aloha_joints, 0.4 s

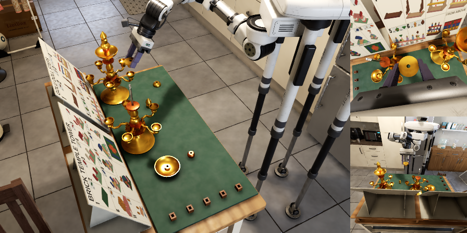R joints 52 109 -73 112 -87 72 42, 765 113 353, 49 23 -84, 42 -91 0, 47. Torso joints 670. Base. Camera 577 1128 1058, 1 -71 -71, -100 -1 -1
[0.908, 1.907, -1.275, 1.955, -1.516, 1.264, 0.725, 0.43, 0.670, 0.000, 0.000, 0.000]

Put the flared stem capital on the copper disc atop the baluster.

[0.657, 1.898, -1.223, 1.858, -1.580, 1.398, 0.839, 0.34, 0.671, 0.000, 0.000, 0.000]
